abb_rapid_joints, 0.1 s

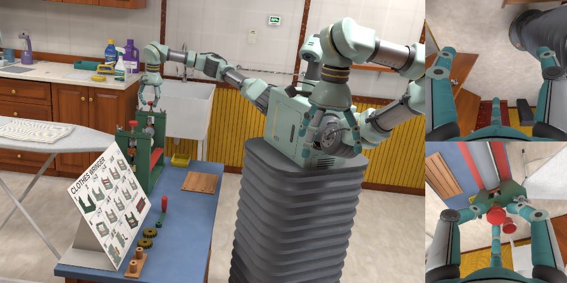R joints 132 73 -129 59 -123 120 -160, 405 -674 326, 0 -1 -100, 21 -98 1, 44, tips 0 -30 146, 26 15 146, -26 15 146. L joints 14 130 13 108 -87 125 -112, 271 407 529, 0 0 -100, 0 -100 0, 142, tips 0 82 147, 71 -41 147, -71 -41 147. Torso joints 426. Base. Camera 860 1124 840, -37 -86 -35, -93 37 9
T_ROB_R: MoveAbsJ [132.3,73.1,-129.0,59.3,-122.8,119.7,-160.5], vmax, fine, tool0;
T_ROB_R: g_MoveTo 43.5;
T_ROB_R: Set_thumb [0.0,-29.9,146.3];
T_ROB_R: Set_index [25.7,14.9,146.4];
T_ROB_R: Set_middle [-25.7,14.9,146.4];
T_ROB_L: MoveAbsJ [13.9,130.3,12.7,108.0,-86.9,125.3,-111.9], vmax, fine, tool0;
T_ROB_L: g_MoveTo 142.1;
T_ROB_L: Set_thumb [0.0,82.0,146.6];
T_ROB_L: Set_index [71.1,-41.0,146.5];
T_ROB_L: Set_middle [-71.1,-41.0,146.5];
Set_torso [426.4];
Set_base [0.0,0.0,0.0];

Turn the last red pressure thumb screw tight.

T_ROB_R: MoveAbsJ [132.3,73.1,-129.0,59.1,-122.7,119.7,-161.3], vmax, fine, tool0;
T_ROB_R: g_MoveTo 43.7;
T_ROB_R: Set_thumb [0.0,-29.6,146.2];
T_ROB_R: Set_index [25.8,14.9,146.3];
T_ROB_R: Set_middle [-25.1,14.7,146.6];
